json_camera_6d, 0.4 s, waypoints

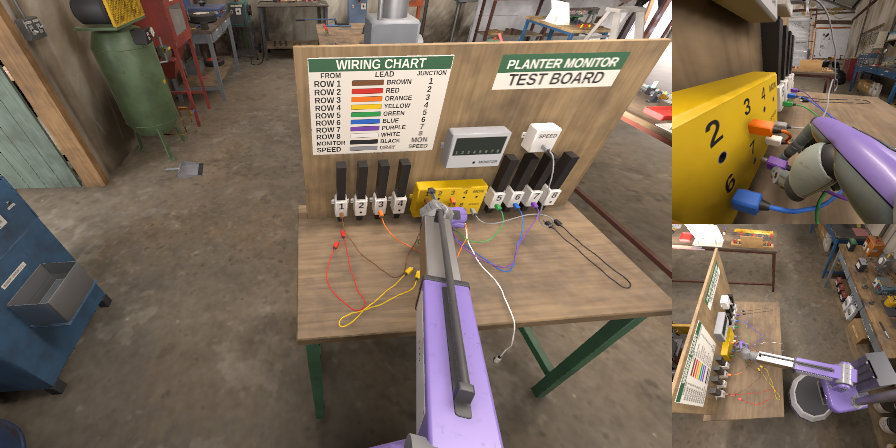R 445 -27 1178, 10 17 98, 99 -6 -9, 0, tips 17 40 121, 15 64 122, 7 32 69, -8 28 63, -17 31 55. Base. Camera 1692, 0 -74 -67
{"arm": {"position": [0.445, -0.027, 1.178], "rotation": [-0.047, -0.984, 0.170, 0.994, -0.063, -0.087], "gripper": 0.000, "thumb": [0.017, 0.040, 0.121], "index": [0.015, 0.064, 0.122], "middle": [0.007, 0.032, 0.069], "ring": [-0.008, 0.028, 0.063], "little": [-0.017, 0.031, 0.055]}, "base": [0.000, 0.000, 0.000]}

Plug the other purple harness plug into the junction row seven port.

{"arm": {"position": [0.441, -0.030, 1.178], "rotation": [-0.049, -0.979, 0.196, 0.995, -0.065, -0.073], "gripper": 0.000, "thumb": [0.018, 0.053, 0.116], "index": [0.018, 0.048, 0.118], "middle": [0.007, 0.032, 0.069], "ring": [-0.008, 0.029, 0.062], "little": [-0.017, 0.031, 0.057]}, "base": [0.000, 0.000, 0.000]}
